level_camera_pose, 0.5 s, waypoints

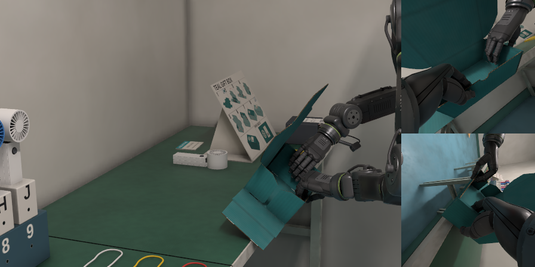R 265 526 1670, -57 79 23, -38 0 -93, 36, tips 13 28 105, 17 76 105, 3 78 105, -11 71 102, -23 62 92. L 253 539 1509, -33 78 53, 68 58 -44, 0, tips 13 -32 103, 17 -41 104, 4 -40 104, -10 -38 102, -24 -40 92. Base. Camera 1369, 0 24 97, 100 1 0
R566632668443579523462500407036t500500500i500500500m500500500r500500500l500500500 L563635627467578553568558456000t500500500i500500500m500500500r500500500l500500500 B500500500

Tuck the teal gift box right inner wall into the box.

R566631668443579523462499407032t500505500l500499500 L563635627468579553569558456000t502466479i499517490m501512492r501506497
